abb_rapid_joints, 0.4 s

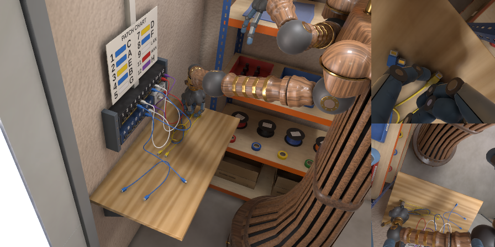R joints -72 103 57 136 -132 -114 -138, 356 -166 592, -19 15 -97, 43 90 5, 195, tips 0 -118 175, 118 0 175, 0 125 171, -125 0 171. L joints -11 72 -110 52 -92 63 -27, 670 -209 19, -1 -2 -100, -7 -100 2, 0, tips 0 -21 146, 20 0 179, 0 24 105, -19 0 180. Torso joints 479. Base. Camera 266 1226 1254, 22 -72 -66, -94 -34 5
T_ROB_R: MoveAbsJ [-72.3,102.9,56.7,136.0,-132.0,-113.5,-138.5], vmax, fine, tool0;
T_ROB_R: g_MoveTo 195.4;
T_ROB_R: Set_thumb [0.0,-117.7,174.7];
T_ROB_R: Set_index [117.6,0.3,174.9];
T_ROB_R: Set_middle [0.0,124.9,170.8];
T_ROB_R: Set_ring [-124.9,-0.1,171.1];
T_ROB_L: MoveAbsJ [-11.2,72.4,-109.8,52.5,-92.2,63.0,-27.1], vmax, fine, tool0;
T_ROB_L: g_MoveTo 0.0;
T_ROB_L: Set_thumb [0.0,-21.2,146.4];
T_ROB_L: Set_index [19.5,0.1,178.7];
T_ROB_L: Set_middle [0.0,23.9,104.8];
T_ROB_L: Set_ring [-19.2,-0.5,179.6];
Set_torso [478.8];
Set_base [0.0,0.0,0.0];

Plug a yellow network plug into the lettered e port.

T_ROB_R: Set_thumb [0.0,-118.5,174.6];
T_ROB_R: Set_index [117.7,0.3,174.8];
T_ROB_R: Set_middle [0.0,124.4,171.2];
T_ROB_R: Set_ring [-124.9,-0.1,171.0];
T_ROB_L: MoveAbsJ [-11.1,72.3,-109.9,52.5,-92.4,62.8,-27.1], vmax, fine, tool0;
T_ROB_L: Set_thumb [0.0,-25.8,140.0];
T_ROB_L: Set_index [11.5,0.1,177.7];
T_ROB_L: Set_middle [0.0,25.4,111.3];
T_ROB_L: Set_ring [-19.0,-0.2,178.1];
Set_base [0.2,0.0,0.0];
